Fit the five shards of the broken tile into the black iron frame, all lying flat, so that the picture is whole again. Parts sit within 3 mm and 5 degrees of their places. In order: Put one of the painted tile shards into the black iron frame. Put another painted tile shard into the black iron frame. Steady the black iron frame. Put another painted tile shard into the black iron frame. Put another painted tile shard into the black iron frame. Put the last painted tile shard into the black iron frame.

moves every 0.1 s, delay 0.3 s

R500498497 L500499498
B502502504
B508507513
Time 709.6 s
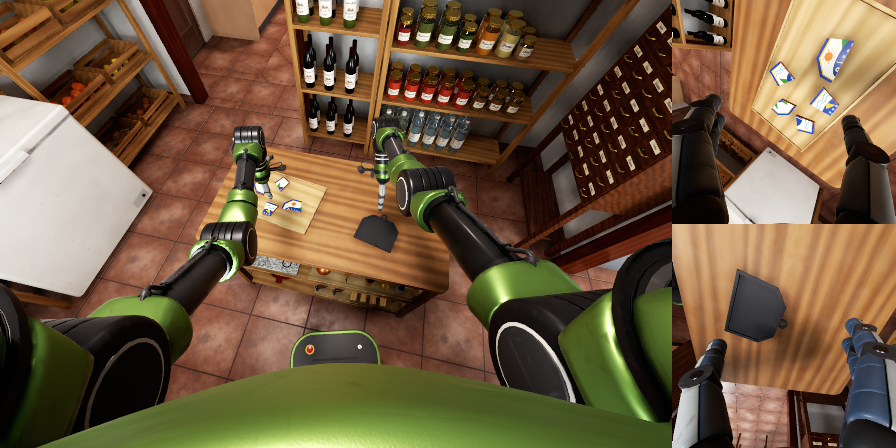C562 R537697395500600500495500600126t500425646i512574647m488574647e544611331 L434694407498588548505548412126t500575645i512426647m488426647e439631309

B515515526
L497501501 B522522540
B529529552
R495499499 B534535562
B538540570
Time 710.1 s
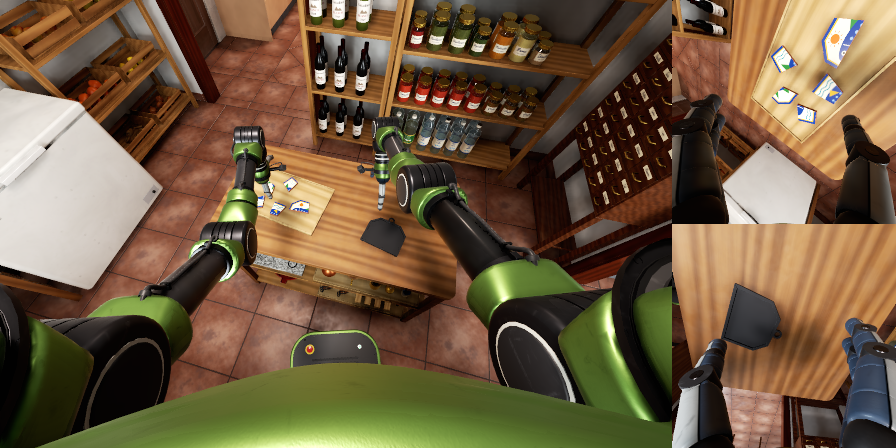C562 R536697396499600500495500600126t500425646i512574647m488574647e544610332 L432693408497588548504548412126t500575645i512426647m488426647e439631311

B540543575
B541544578
B541544578
B540543576
B538540570
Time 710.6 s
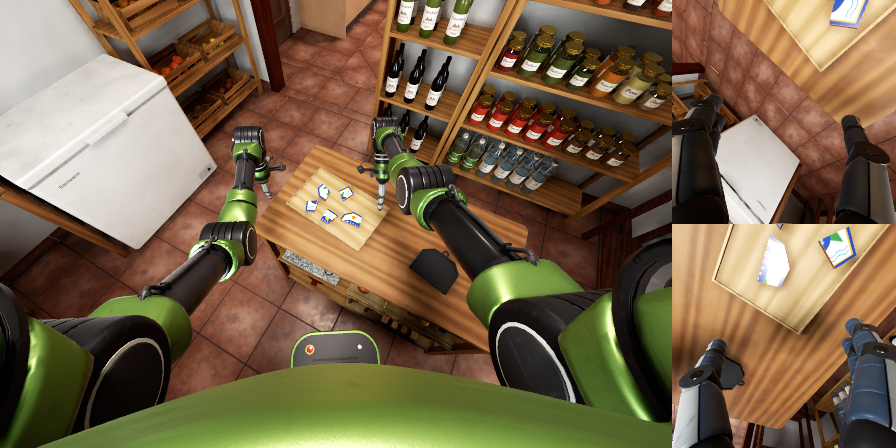C562 R537698394500600499495501600126t500425646i512574647m488574647e544610331 L433694407497588547505547412126t500575645i512426647m488426647e438631308

B534535563
B529529554
B523523542
B516516529
B508508515
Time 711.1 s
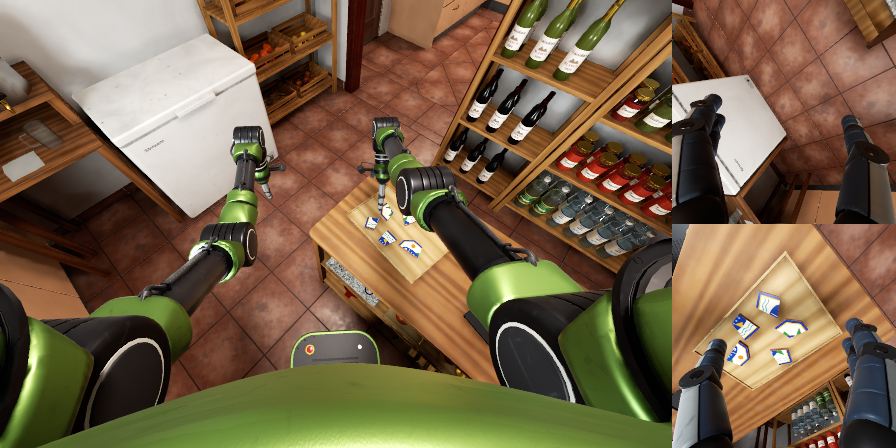C562 R538698394500600499495501600126t500425646i512574647m488574647e549611327 L434694406498588547505548412126t500575645i512426647m488426647e443631307

hold
hold
hold
hold
hold
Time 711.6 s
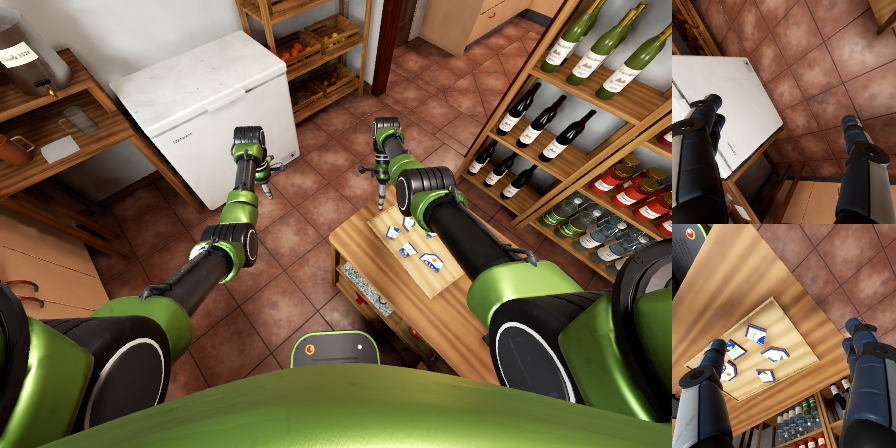C562 R538698394500600499495501600126t500425646i512574647m488574647e546611330 L435694406498588548505548412126t500575645i512426647m488426647e440632308

hold
hold
hold
hold
hold
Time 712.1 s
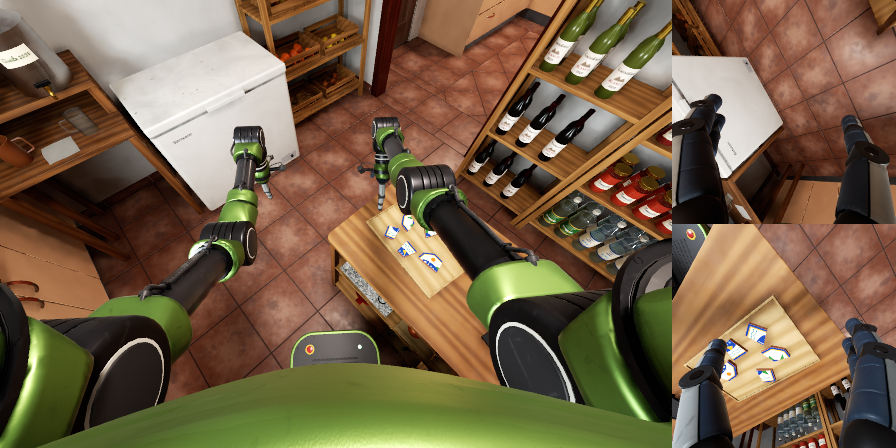C562 R537698395500600499495501600126t500425646i512574647m488574647e545610331 L434694407498588548505548412126t500575645i512426647m488426647e439631309

hold
hold
R501499497500499500500t500501500i500499500m500499500
R506504495501492500500t500509500i500491500m500491500
R514510493501482500500t500512500i500488500m500488500
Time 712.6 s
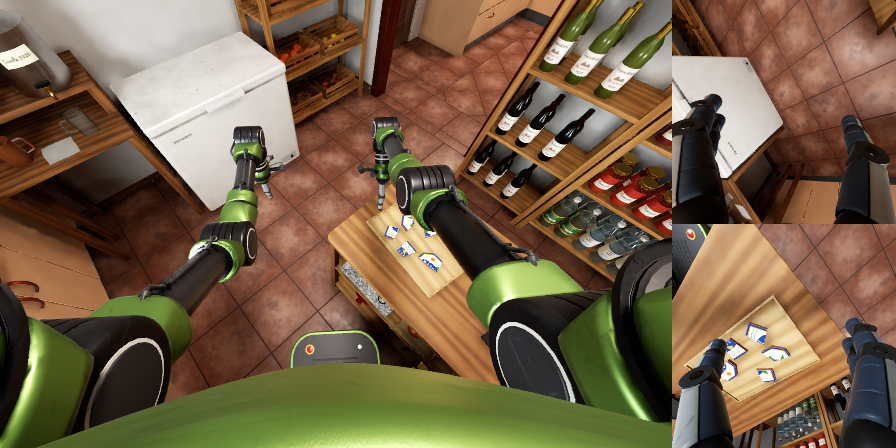C562 R537697395500600500495500600126t500425646i512574647m488574647e544611332 L434694407497588548505548412126t500575645i512426647m488426647e439631309

R523517489501471500500t500511500i500489500m500489500
R529522487500463500500t500510499i500490499m500490499
R533526486500458500500t500511500i500489500m500489500
R535528486499455499500t500511500i500489500m500489500
R536529486500453499500t500512500i500488500m500488500
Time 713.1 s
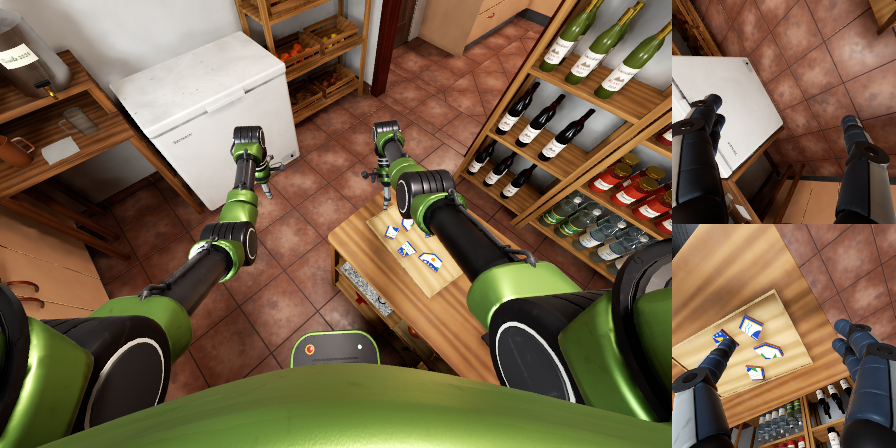C562 R541701394500600500476500597107t500437646i512561647m488561647e545613330 L434694407498588548505548412126t500575645i512426647m488426647e439631309

R536529487500452499500t500511500i500489500m500489500
R536530486500451499500t500505500i500495500m500495500
R535530487500451499500t500506500i500495500m500495500
R535531487500451500500t500503500
R535531488500452500500t500504500i500496500m500496500
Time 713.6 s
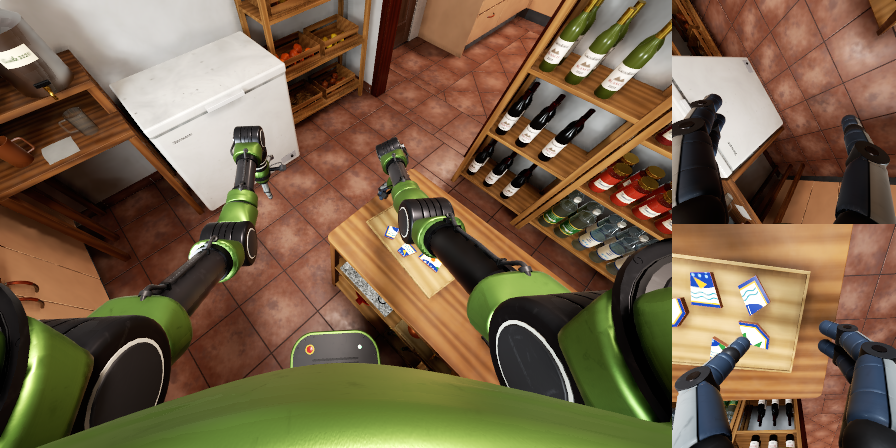C562 R553711390499600500429500571076t500453646i512546647m488546647e547625321 L434694407498588548505548412126t500575645i512426647m488426647e439631309

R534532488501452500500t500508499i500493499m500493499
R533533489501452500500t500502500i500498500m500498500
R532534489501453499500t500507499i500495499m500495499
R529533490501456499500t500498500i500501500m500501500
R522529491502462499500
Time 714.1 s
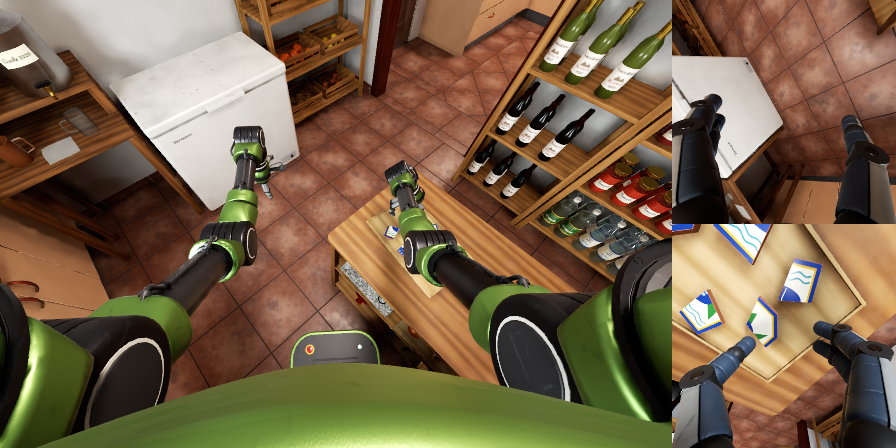C562 R567724386499600498401499514064t500459646i512540647m488540647e551637307 L434694407498588548505548412126t500575645i512426647m488426647e439631309

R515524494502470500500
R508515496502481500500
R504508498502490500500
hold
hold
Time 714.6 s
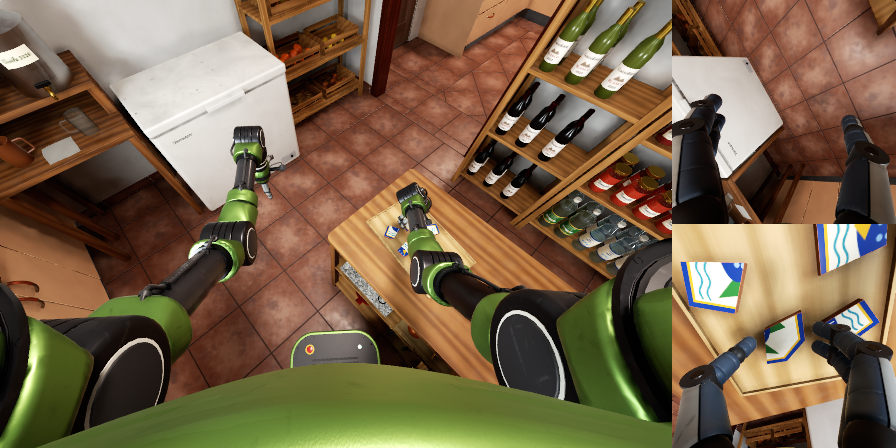C562 R578737383500600499410500456061t500460645i512538646m488538646e555644297 L434694407497588548505548412126t500575645i512426647m488426647e439631309

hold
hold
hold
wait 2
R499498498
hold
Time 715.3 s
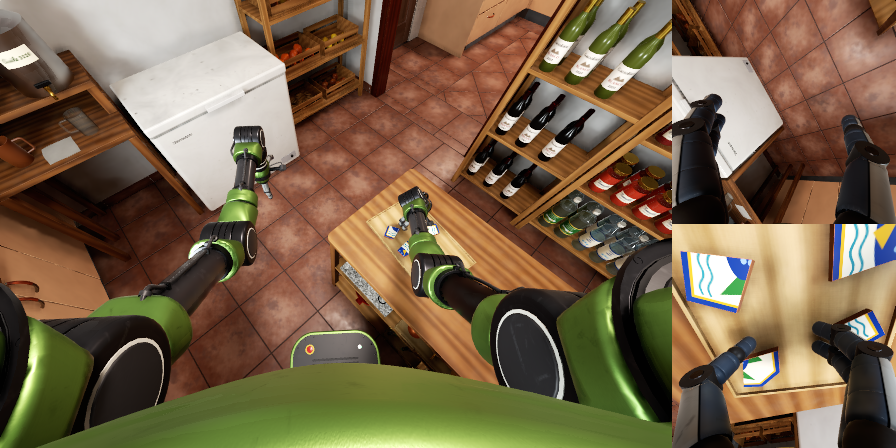C562 R578738382500600500413500451062t500460645i512539646m488539646e556645296 L434694407497588548505548412126t500575645i512426647m488426647e439631309

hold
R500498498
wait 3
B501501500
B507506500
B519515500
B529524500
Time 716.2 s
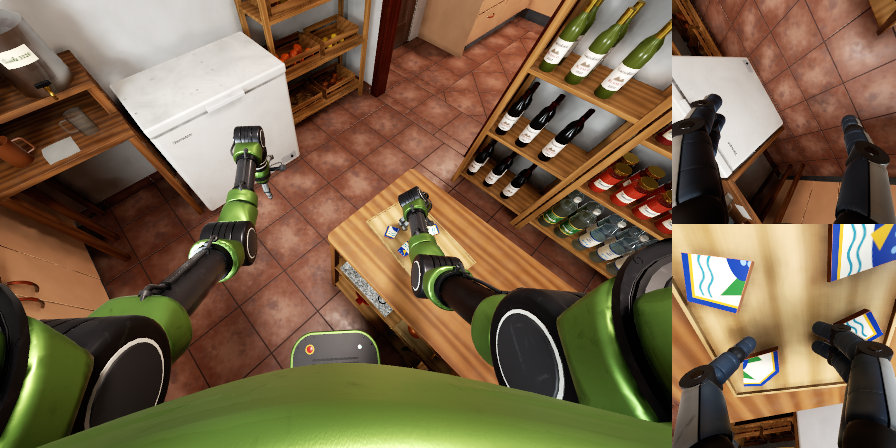C562 R578738382500600500413500451062t500460645i512539646m488539646e556645295 L434694407497588548505548412126t500575645i512426647m488426647e439631309

B534528500
B531526500
B521517500
hold
hold
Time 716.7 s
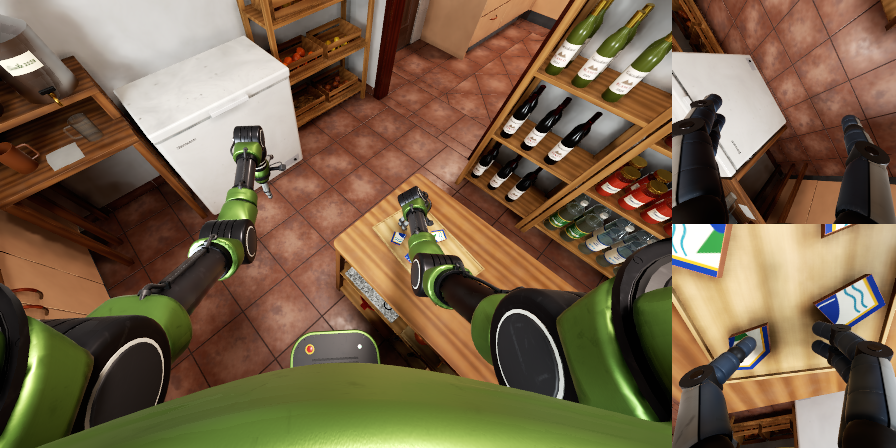C562 R577738384500600500413500451062t500460645i512539646m488539646e552645300 L432693409497588548504548412126t500575645i512426647m488426647e435630314

hold
hold
hold
hold
hold
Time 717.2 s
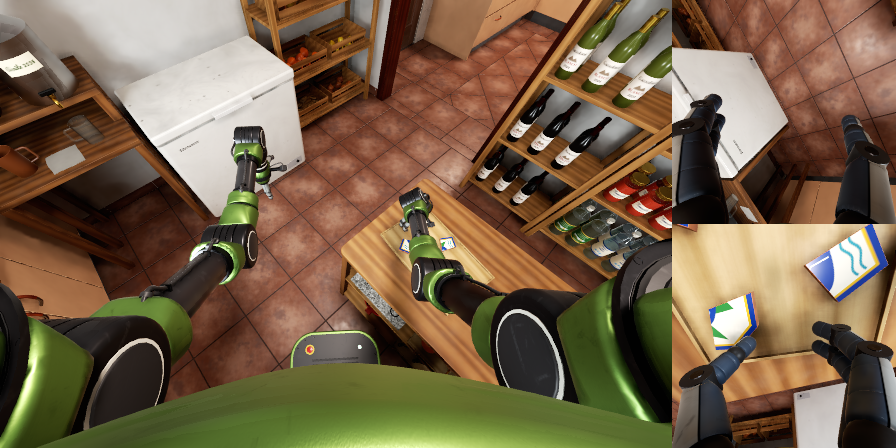C562 R578738381500600500413500451062t500460645i512539646m488539646e556646294 L434693407497588548504548412126t500575645i512426647m488426647e439632309

hold
hold
hold
hold
hold
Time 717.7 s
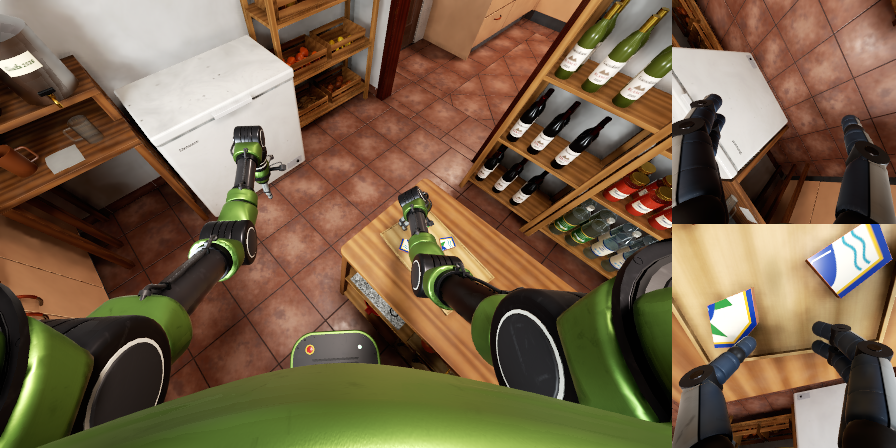C562 R579738381500600500413500451062t500460645i512539646m488539646e557645294 L434694407498588547505547412126t500575645i512426647m488426647e440631308

hold
hold
R508491499500501500500
R518483499
R532474500500503500500
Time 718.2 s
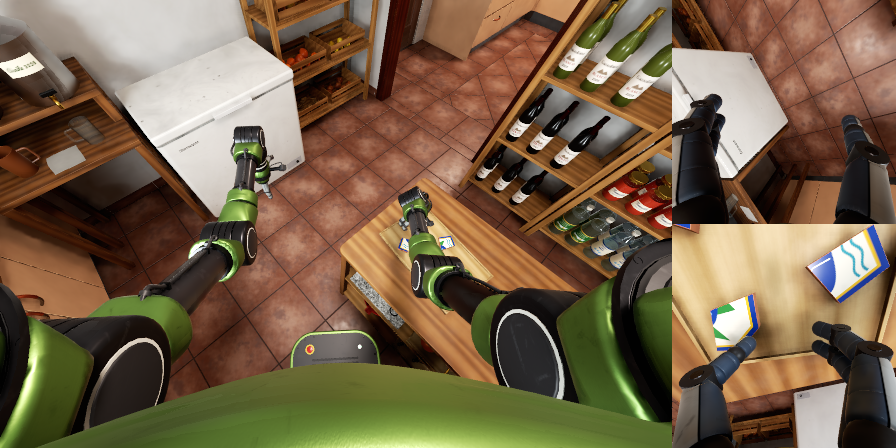C562 R578738382500600500413500451062t500460645i512539646m488539646e556645295 L434694407497588548504548412126t500575645i512426647m488426647e439631310

R540471502500503500500
R539473503500503500500
R532479503 L500500499
R520487501
hold
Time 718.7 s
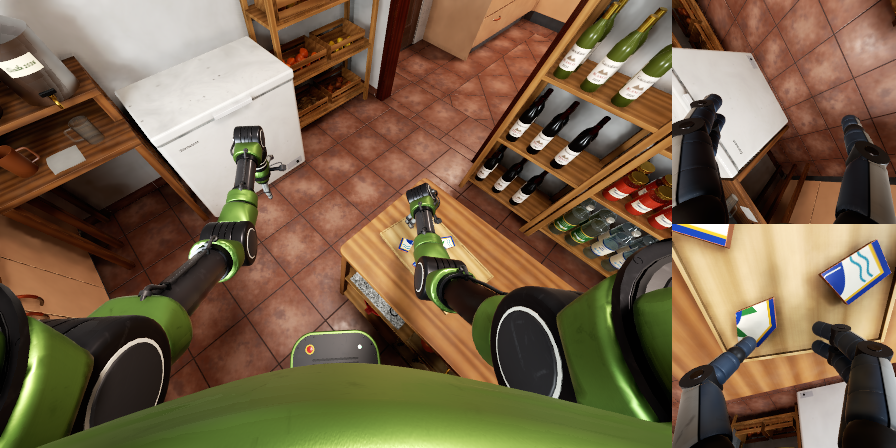C562 R586732383500600500412500453062t500460645i512539646m488539646e558646294 L434694407498588548505548412126t500575645i512426647m488426647e439631310

hold
hold
hold
hold
hold
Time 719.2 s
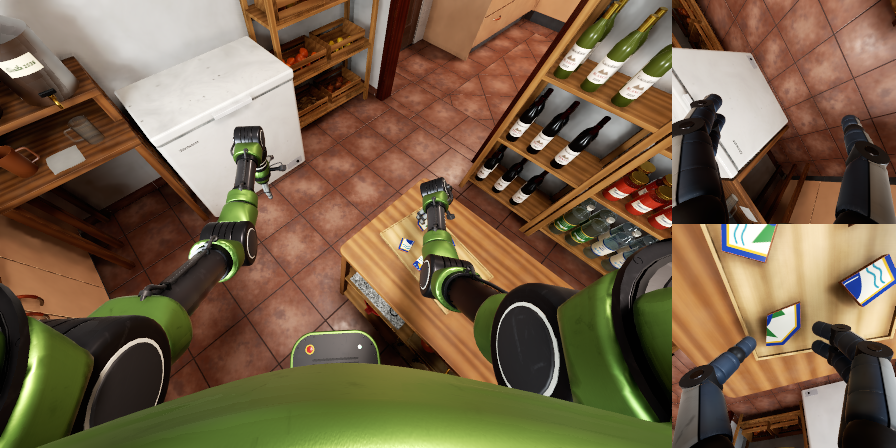C562 R594727383500600500411500454062t500460645i512539646m488539646e561645294 L434694407497588548505548412126t500575645i512426647m488426647e439631309

R500504499e500504503 L500504499e500503503
R500512499e500512503 L500512499e500511503
R500521499e500520503 L500522498e500519503
R500527499e500525503 L500527499e500524503
R500527499e500527502 L499527499e500526503
R499522499e500524502 L499522499e500522502
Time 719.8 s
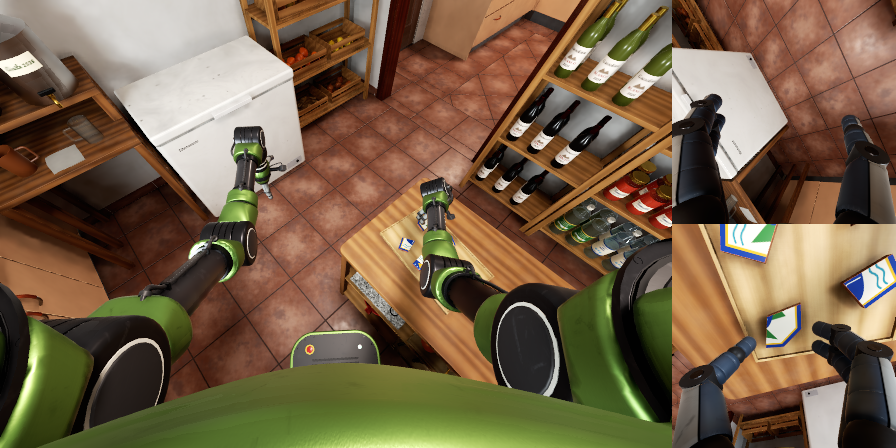C562 R594727383500600500411500454062t500460645i512539646m488539646e561644294 L434694407497588548505548412126t500575645i512426647m488426647e439630309

hold
hold
hold
L500500498
hold
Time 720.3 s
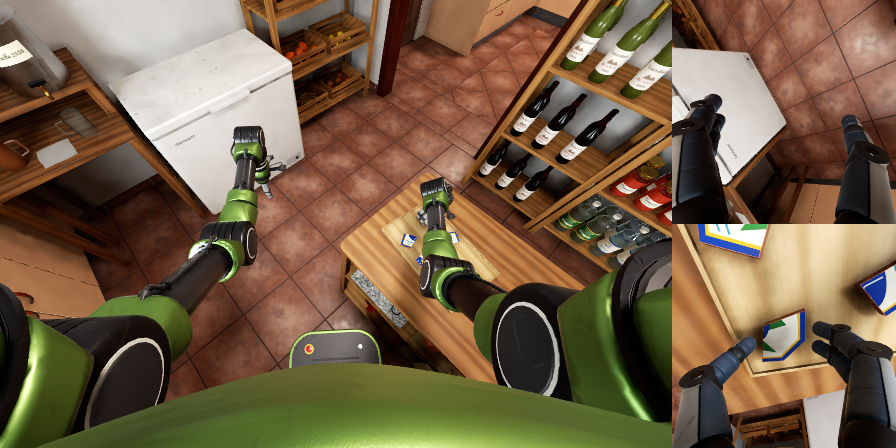C562 R594727383500600500411500454062t500460645i512539646m488539646e561645294 L434694407497588548504548412126t500575645i512426647m488426647e439631309

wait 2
R500506498500501500500
R501512498
R500516498
R500515498
R500510499
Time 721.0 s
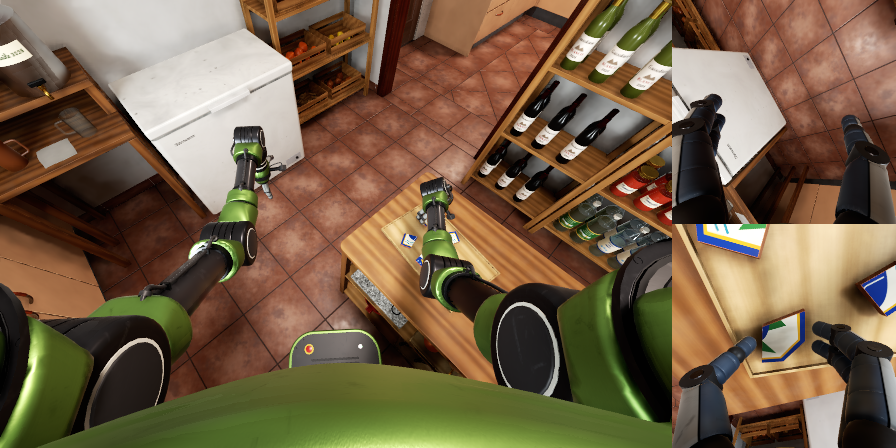C562 R594727383500600500411500454062t500460645i512539646m488539646e561645294 L434694407497588548505548412126t500575645i512426647m488426647e439631309

hold
hold
hold
hold
hold
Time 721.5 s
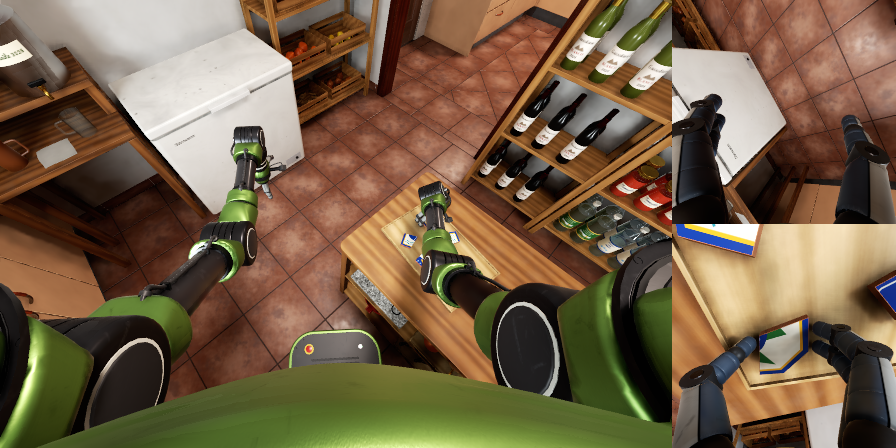C562 R594732383500600500411500455062t500460645i512539646m488539646e562644296 L434694407497588548505548412126t500575645i512426647m488426647e439631309

Ri500501500m500501500
Rt500505500i500495500m500495500
R500498498
Rt500505500
R500498499t500505500i500495500m500495500
Rt500500501i500495500m500495500
Rt500502500i500499500m500499500
R499498499t500507499i500496500m500496500
Rt500513497i500494499m500494499
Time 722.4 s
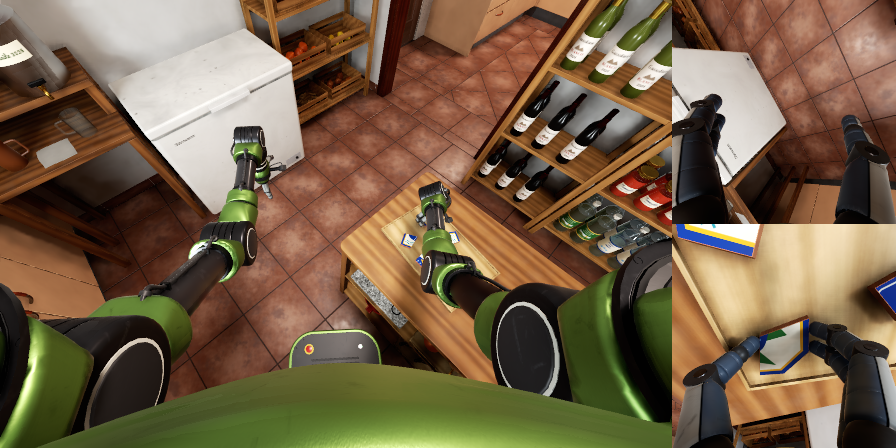C562 R594732383500600500411500455053t500465645i512535646m488535646e562644296 L434694407497588548505548412126t500575645i512426647m488426647e439631309

Rt500513497i500492499m500492499
Rt500513497i500490498m500489498
Ri500489498
hold
hold
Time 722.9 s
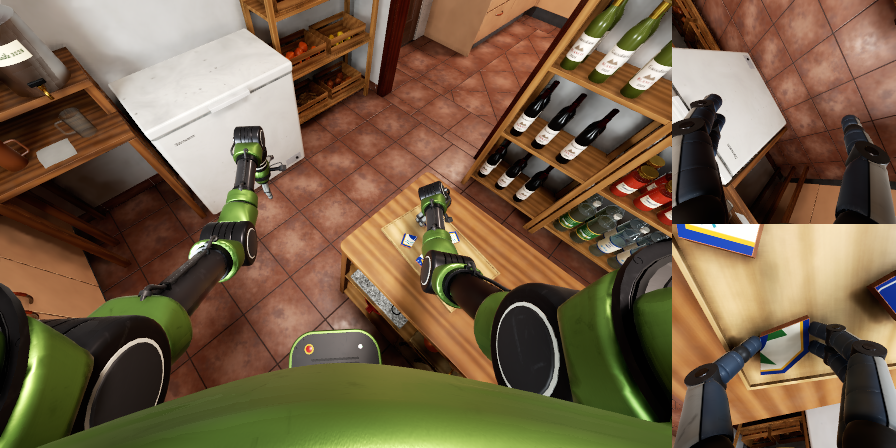C562 R594732383500600500411500455050t500467645i512534647m488534647e562644296 L434694407497588548505548412126t500575645i512426647m488426647e439631309

R500492499
R501486497501502500500
R506481489501508500500
R512480477501516500500
R521482462500525500500
R528485448500533499500
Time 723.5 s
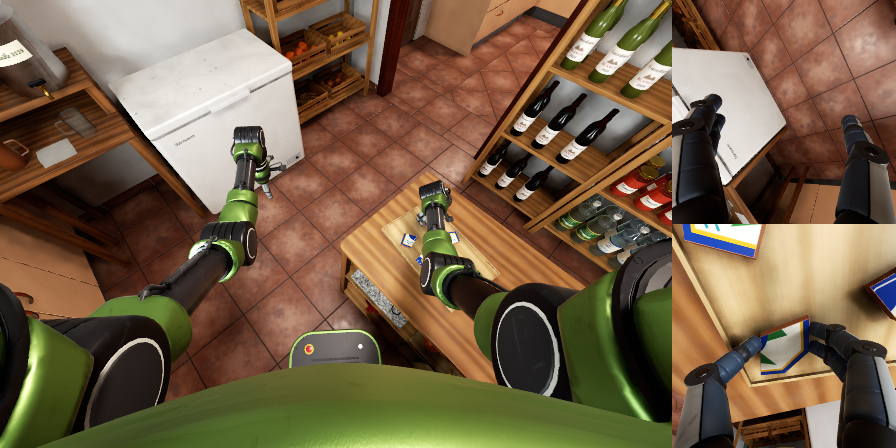C562 R594730383500600500410500456050t500467645i512534647m488534647e561644295 L434694407497588548505548412126t500575645i512426647m488426647e439631309

R533488440500538499500
R535490435501541499500
R536491434501542499500
R537493433501542499500
R537494434500542499500
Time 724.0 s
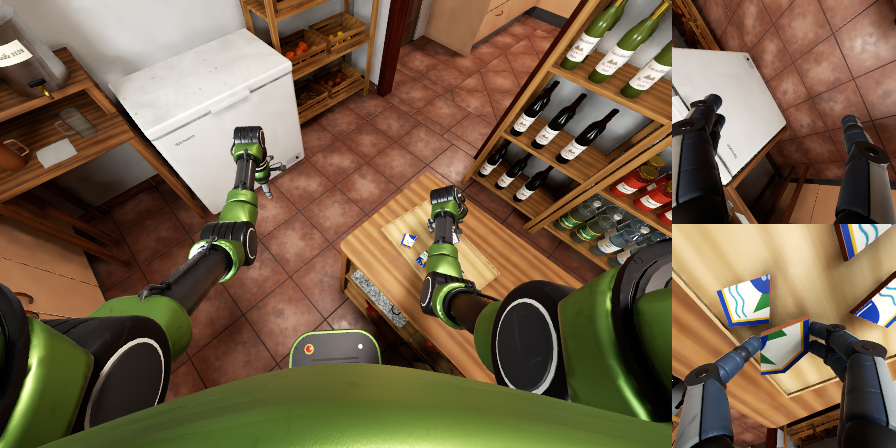C562 R602724369501600501401501486050t500467645i512534647m488534647e562649285 L434694407498588548505548412126t500575645i512426647m488426647e439631309

R537495433500542499500
R537496433500542499500
R537497433500542499500
R537497433501542500500
R537497433501542500500
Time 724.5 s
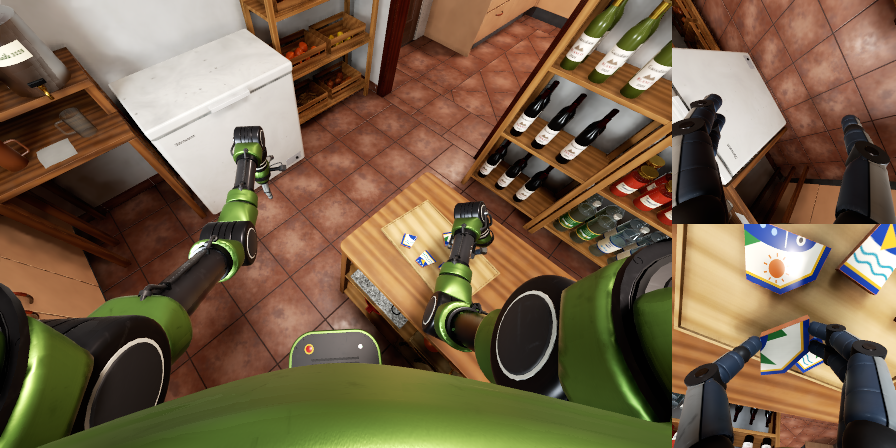C562 R618722342502600502411501546050t500467645i512534647m488534647e562653273 L434694407498588548505548412126t500575645i512426647m488426647e439631310

R537497433501542500500
R537498434501542499500
R537498434501542499500
R537499433501542499500
R537499433501542500500
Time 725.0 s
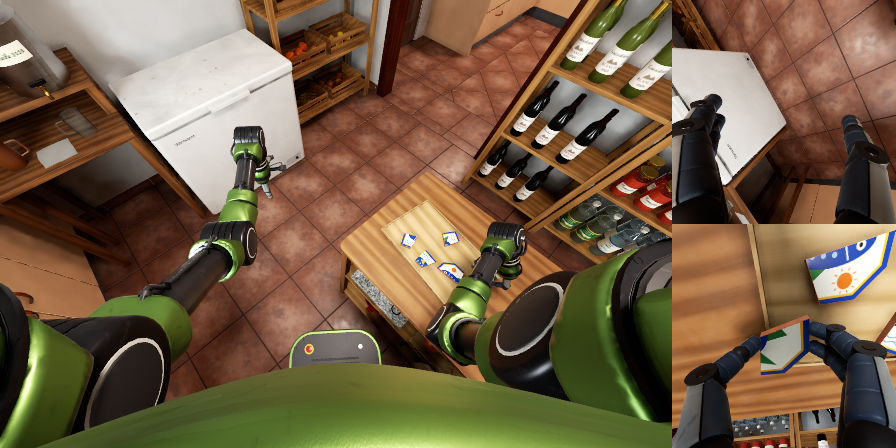C562 R631721319503600502444500583050t500467645i512534647m488534647e564654266 L434694407498588548504548412126t500575645i512426647m488426647e439631310

R537500433501542500500
R536500434502541500500
R536501433502541500500
R536501433502541500500
R536502433502542500500
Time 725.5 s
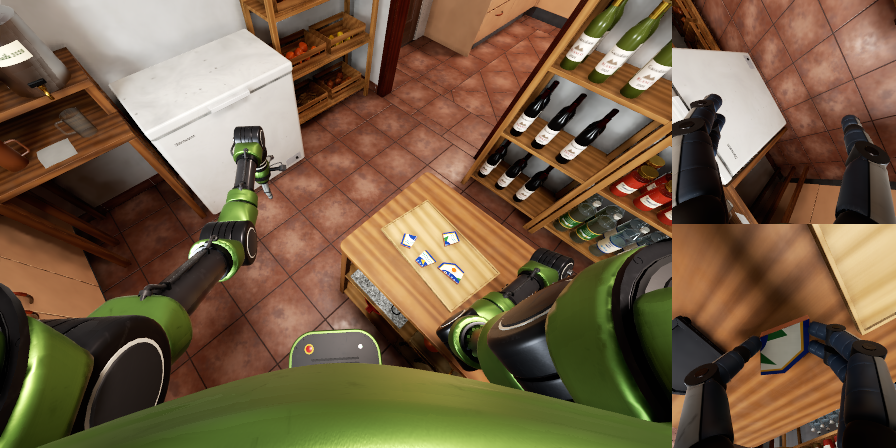C562 R647721292505600502503498600050t500467645i512534647m488534647e570653264 L434694407498588548504548412126t500575645i512426647m488426647e439631310

R536503433502542500500
R536504433502542500500
R536506434502541500500
R534508436502540500500
R527510447502534500500
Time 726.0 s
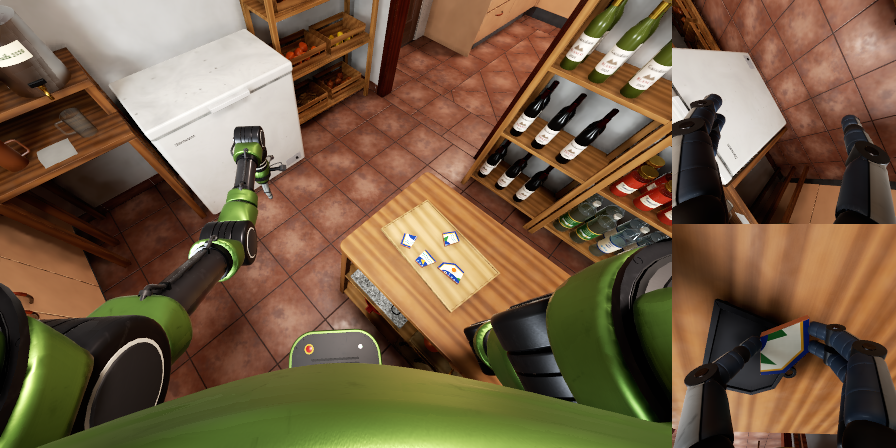C562 R661722266506600503555494583050t500467645i512534647m488534647e583650260 L434694408497588548504548412126t500575645i512426647m488426647e438631310

R519511460502526500500
R511508477501516500500
R505504488
hold
hold
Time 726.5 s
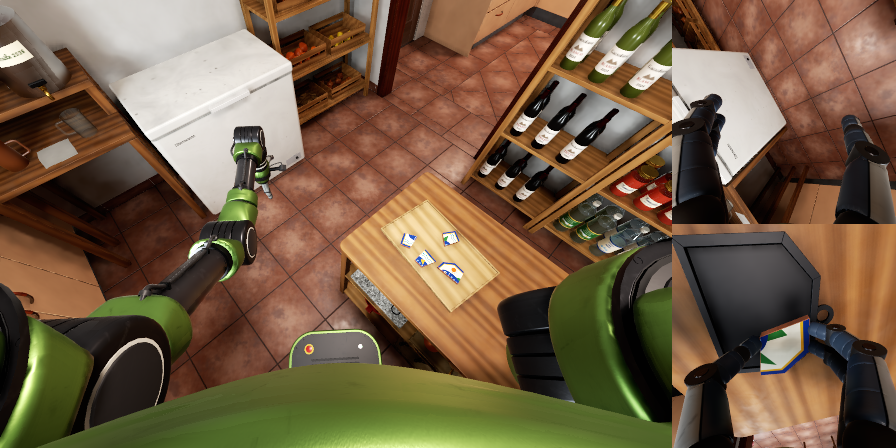C562 R672726247507600503585493551050t500467645i512534647m488534647e601642253 L433694408497588548504548412126t500575645i512426647m488426647e438631310

R499499499
hold
hold
R500500502501500500500
R501502504
R502503504501499499500
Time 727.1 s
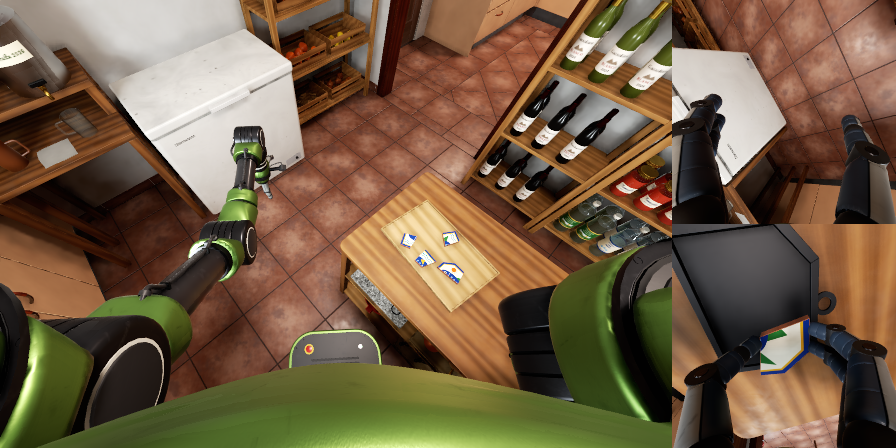C562 R673727244507600503589493545050t500467645i512534647m488534647e604640251 L433694408497588548504548412126t500575645i512426647m488426647e438631310

R501504502
R500505500
R499506499
R500505498
hold
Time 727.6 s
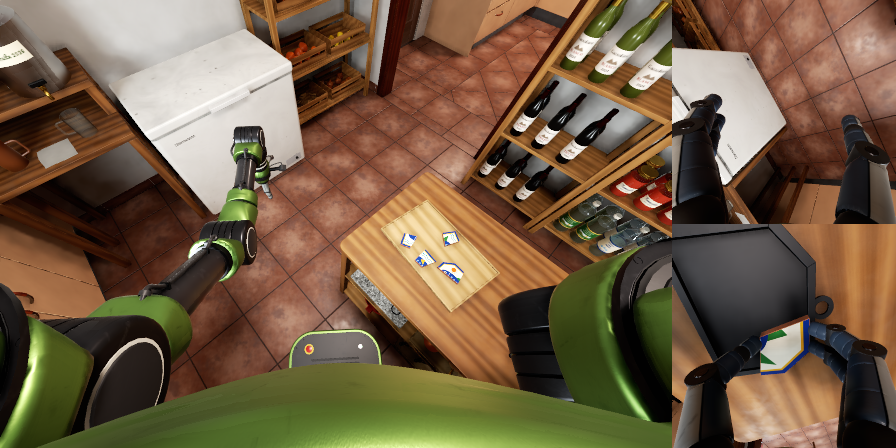C562 R674729245507600504589492546050t500467645i512534647m488534647e605639252 L433694408497588548504548412126t500575645i512426647m488426647e438631310

hold
R500500499
hold
hold
hold
Rt500508499i500492499m500491499
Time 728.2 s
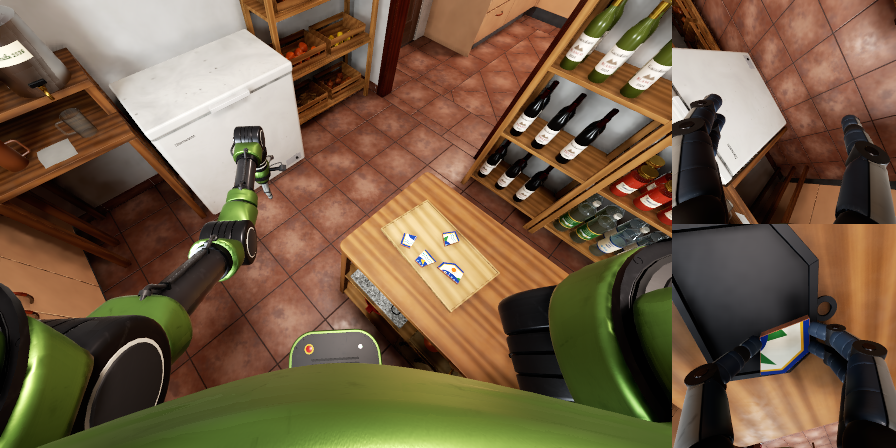C562 R674731245507600504588492546050t500467645i512534647m488534647e607638252 L433694408497588548504548412126t500575645i512426647m488426647e438631310

Rt500503500i500497500m500497500
Rt500499500i500501500m500501500
Rt500498500i500502500m500502500
Rt500497500i500503500m500504500
Rt500497500i500503500
Rt500497500
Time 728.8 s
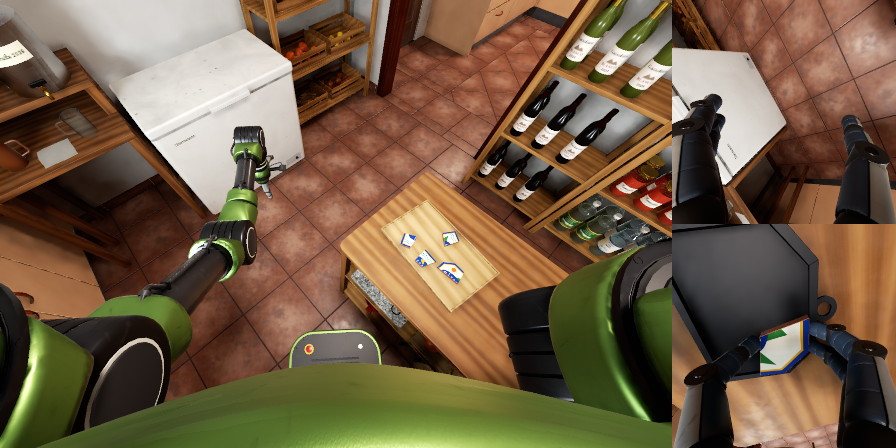C562 R674731245507600504588492546053t500465645i512535647m488535647e607638252 L433694408497588548504548412126t500575645i512426647m488426647e438631310

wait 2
R501499500t500499500
R504499501
R505499502
R505499502
hold
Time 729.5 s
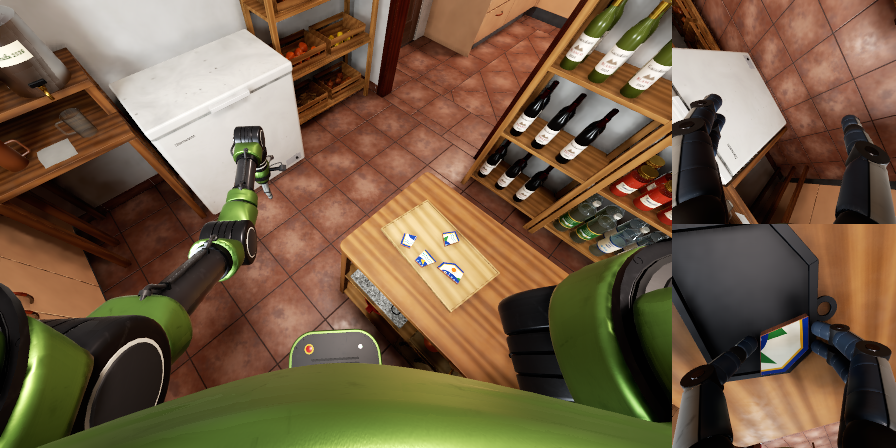C562 R674731245507600504588492546059t500461645i512538647m488538647e607638252 L433694408497588548504548412126t500575645i512426647m488426647e438631310

hold
R499496499
R498492499
R497486498
R497481498
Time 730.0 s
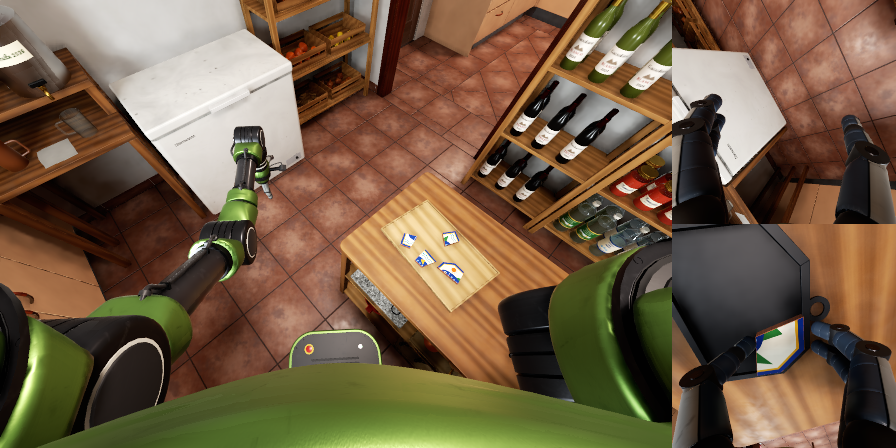C562 R676731246507600504588492546061t500460645i512538647m488538647e610636252 L433694408497588548504548412126t500575645i512426647m488426647e438631310

R497483498
hold
hold
hold
R499499499
